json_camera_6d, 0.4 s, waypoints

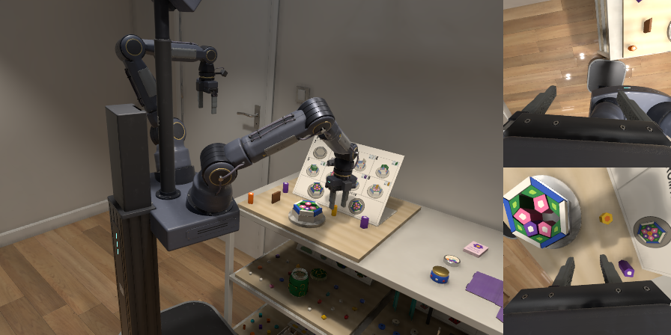R 335 146 1519, -6 93 37, 91 -11 41, 46. L -192 -257 1683, -4 93 36, 56 32 -76, 110. Base. Camera 776, 4 -93 -36
{"right": {"position": [0.335, 0.146, 1.519], "rotation": [-0.420, -0.354, 0.835, 0.906, -0.108, 0.410], "gripper": 0.046}, "left": {"position": [-0.192, -0.257, 1.683], "rotation": [0.828, -0.173, 0.533, 0.559, 0.323, -0.764], "gripper": 0.110}, "base": [0.000, 0.000, 0.000]}

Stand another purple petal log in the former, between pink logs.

{"right": {"position": [0.416, 0.153, 1.511], "rotation": [0.232, -0.349, 0.908, 0.972, 0.128, -0.199], "gripper": 0.046}, "left": {"position": [-0.192, -0.257, 1.683], "rotation": [0.828, -0.173, 0.533, 0.559, 0.324, -0.763], "gripper": 0.110}, "base": [0.000, 0.000, 0.000]}
